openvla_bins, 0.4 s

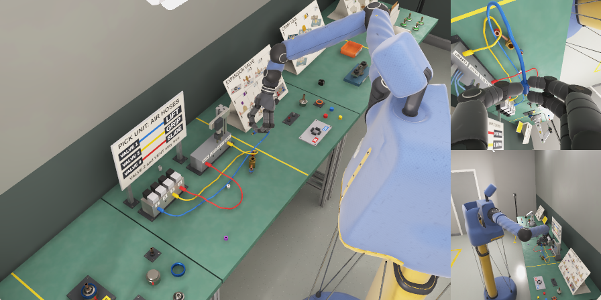R 143 -87 2133, -23 92 31, 58 39 -72, 6, tips 0 -16 160, 15 12 160, -15 13 161. Camera 1699, 0 -70 -71

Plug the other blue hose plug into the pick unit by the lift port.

95 130 114 125 178 177 0 128 128 128 128 128 128 128 128 128
